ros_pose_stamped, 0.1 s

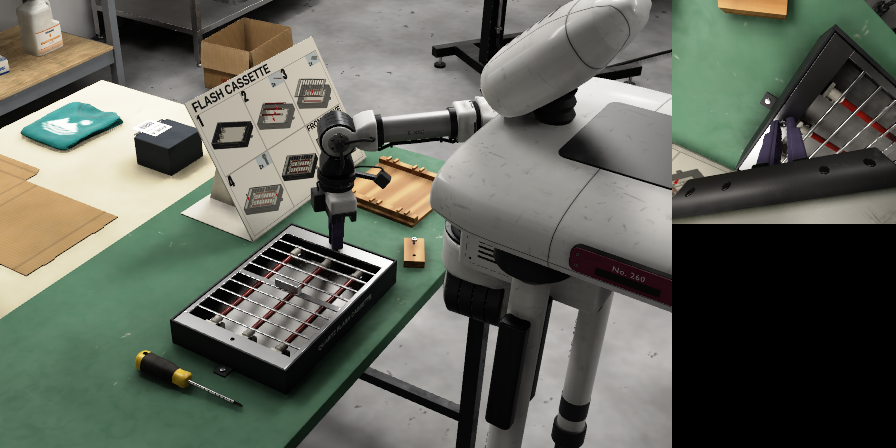R 606 -127 63, 1 0 -100, -77 64 0, 9. Base. Camera -220 1034 1020, 49 -68 -54, -81 -58 0
pose: {position: {x: 0.6058, y: -0.1266, z: 0.0626}, orientation: {x: -0.423, y: 0.906, z: 0.001, w: 0.003}}
gripper: {position: 0.0093}
base: {forward: 0.0000, left: 0.0000, turn_left: 0.000}

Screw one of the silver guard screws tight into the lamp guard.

pose: {position: {x: 0.6042, y: -0.1277, z: 0.0626}, orientation: {x: -0.196, y: 0.981, z: 0.000, w: 0.003}}
gripper: {position: 0.0005}
base: {forward: 0.0000, left: -0.0001, turn_left: 0.000}
